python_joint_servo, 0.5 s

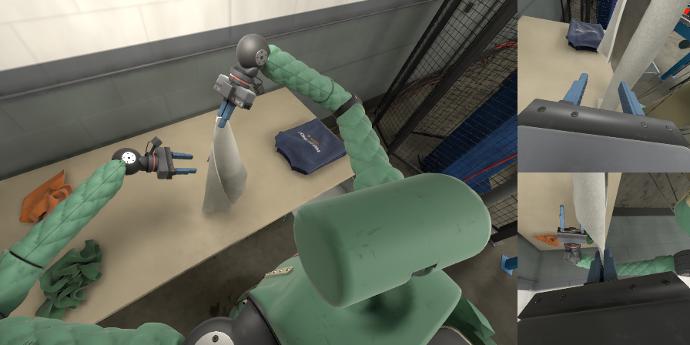R joints 77 40 -50 122 113 -87 160, 580 -33 1327, -16 59 -79, -97 -26 0, 3. L joints 71 54 -79 115 135 -50 -67, 652 63 1102, -22 -89 -41, -97 24 0, 56. Torso joints 749. Base. Camera 113 201 1828, 43 -38 -82, -56 -83 9
right.servo_j([1.348, 0.691, -0.869, 2.127, 1.966, -1.519, 2.786])
right.gripper.move(0.003)
left.servo_j([1.240, 0.940, -1.370, 2.001, 2.350, -0.867, -1.161])
left.gripper.move(0.056)
torso.move(0.749)
base.move(0.000, 0.000, 0.000)

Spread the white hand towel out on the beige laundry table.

right.servo_j([1.348, 0.692, -0.870, 2.127, 1.966, -1.518, 2.789])
right.gripper.move(0.001)
left.servo_j([1.227, 0.896, -1.390, 2.000, 2.314, -0.824, -1.142])
left.gripper.move(0.043)
